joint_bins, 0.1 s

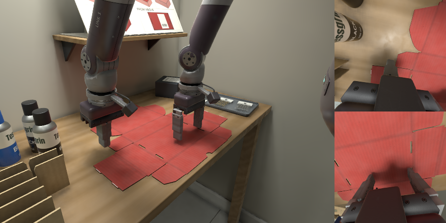R joints -22 58 22 79 0 21 22, 456 -25 28, -1 0 -100, 0 -100 0, 94. L joints 1 68 8 71 0 25 -2, 572 201 39, 12 0 -99, 0 -100 0, 0. Torso joints 750. Base. Camera 130 446 347, 60 -68 -41, -75 -67 2

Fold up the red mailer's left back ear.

131 132 126 123 128 131 125 255 128 132 128 125 128 127 128 0 128 128 128 128
